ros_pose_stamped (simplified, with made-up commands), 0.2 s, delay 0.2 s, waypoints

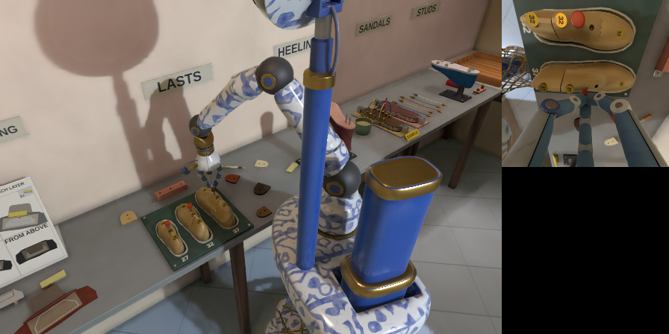R 372 330 137, 1 -4 -100, 99 -13 1, 0, tips 0 -7 145, 7 4 146, -7 4 146. Base. Camera -599 425 922, 78 -20 -59, -28 -96 -5
pose: {position: {x: 0.3715, y: 0.3295, z: 0.1374}, orientation: {x: 0.750, y: 0.661, z: -0.010, w: 0.018}}
gripper: {position: 0.0000}
thumb: {thumb_x: 0.0000, thumb_y: -0.0065, thumb_z: 0.1454}
index: {index_x: 0.0070, index_y: 0.0042, index_z: 0.1458}
middle: {middle_x: -0.0074, middle_y: 0.0044, middle_z: 0.1460}
base: {forward: 0.0000, left: 0.0000, turn_left: 0.000}

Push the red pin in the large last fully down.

pose: {position: {x: 0.3711, y: 0.3291, z: 0.1271}, orientation: {x: 0.750, y: 0.661, z: -0.011, w: 0.018}}
thumb: {thumb_x: 0.0000, thumb_y: -0.0047, thumb_z: 0.1445}
index: {index_x: -0.0050, index_y: -0.0031, index_z: 0.1387}
middle: {middle_x: 0.0026, middle_y: -0.0018, middle_z: 0.1398}
base: {forward: -0.0002, left: 0.0003, turn_left: 0.000}
